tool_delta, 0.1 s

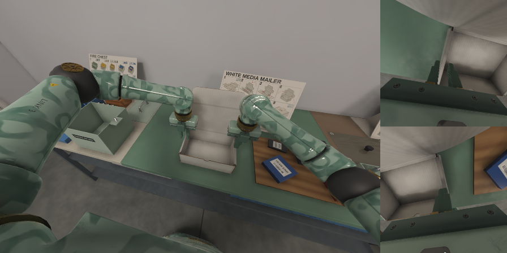R 204 455 330, 0 100 1, 97 1 -25, 0. L -27 463 388, 0 100 -1, 97 0 -24, 20. Base. Head 14 46. Camera 1423, 0 72 70, 100 0 0

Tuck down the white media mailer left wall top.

R500500500 L501500500500500501480 B500500500 E499500
